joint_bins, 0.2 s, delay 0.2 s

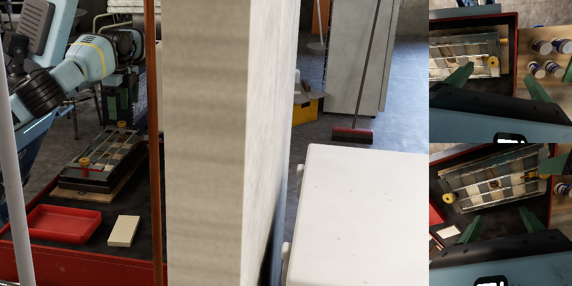R joints 152 7 -88 83 -57 100 -100, 426 26 200, 0 0 -100, 1 100 0, 80. L joints 137 44 -71 117 119 -111 65, 380 185 161, -1 0 -100, 29 96 -1, 110. Torso joints 383. Base. Camera 1052 -1462 798, -20 89 -40, 98 22 1

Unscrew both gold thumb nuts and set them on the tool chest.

139 140 112 143 138 116 198 105 135 128 119 128 130 134 103 162 128 128 128 128
